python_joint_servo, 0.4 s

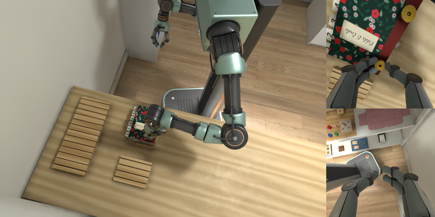R joints -30 0 138 23 -100 31, 276 -149 83, 12 38 -92, 91 -42 -6, 8, tips 0 -13 146, 12 12 146, -12 12 147. L joints -19 57 119 52 -88 30, 340 403 84, 0 1 -100, -99 -10 0, 13, tips 0 17 145, 12 -14 146, -12 -13 146. Torso joints 772. Base. Camera 380 802 1245, -8 -42 -90, -100 7 5
right.servo_j([-0.515, 0.008, 2.405, 0.403, -1.743, 0.547])
right.gripper.move(0.008)
right.move_thumb(0.000, -0.013, 0.146)
right.move_index(0.012, 0.012, 0.146)
right.move_middle(-0.012, 0.012, 0.147)
left.servo_j([-0.331, 1.001, 2.080, 0.911, -1.538, 0.526])
left.gripper.move(0.013)
left.move_thumb(0.000, 0.017, 0.145)
left.move_index(0.012, -0.014, 0.146)
left.move_middle(-0.012, -0.013, 0.146)
torso.move(0.772)
base.move(0.000, 0.000, 0.000)

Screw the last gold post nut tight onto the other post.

right.servo_j([-0.515, 0.006, 2.405, 0.401, -1.744, 0.546])
right.move_thumb(0.000, -0.013, 0.145)
left.servo_j([-0.331, 1.004, 2.076, 0.913, -1.532, -0.415])
left.gripper.move(0.000)
left.move_thumb(0.000, 0.001, 0.138)
left.move_index(0.012, -0.003, 0.141)
left.move_middle(-0.012, -0.003, 0.142)
